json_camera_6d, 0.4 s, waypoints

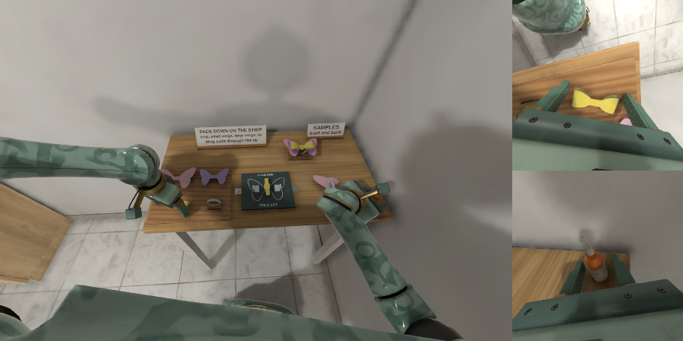R 363 85 597, 81 1 59, 39 74 -55, 48. L -261 111 595, 1 60 80, -92 -32 25, 97. Base. Head 7 53. Camera 559, 0 -60 -80
{"right": {"position": [0.363, 0.085, 0.597], "rotation": [0.445, -0.669, -0.596, 0.386, 0.744, -0.546], "gripper": 0.048}, "left": {"position": [-0.261, 0.111, 0.595], "rotation": [-0.401, 0.735, -0.547, -0.916, -0.317, 0.246], "gripper": 0.097}, "base": [0.000, 0.000, 0.000], "head": [0.123, 0.927]}

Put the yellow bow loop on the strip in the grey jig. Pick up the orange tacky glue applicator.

{"right": {"position": [0.363, 0.085, 0.597], "rotation": [0.445, -0.669, -0.596, 0.387, 0.744, -0.546], "gripper": 0.045}, "left": {"position": [-0.261, 0.112, 0.595], "rotation": [-0.401, 0.734, -0.547, -0.916, -0.317, 0.246], "gripper": 0.094}, "base": [0.000, 0.000, 0.000], "head": [0.121, 0.926]}
